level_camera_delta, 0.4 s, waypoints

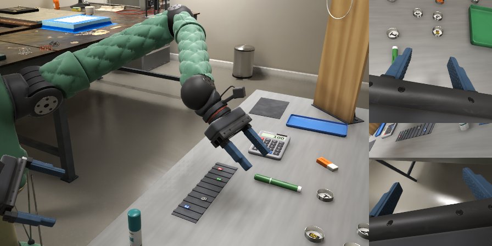R -273 466 621, 84 47 26, 8 37 -92, 110. L 171 421 716, 64 57 -52, -68 10 -72, 65. Camera 540, 1 42 91, 100 -1 0

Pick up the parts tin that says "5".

R500500499500500500500 L593563384494468511500
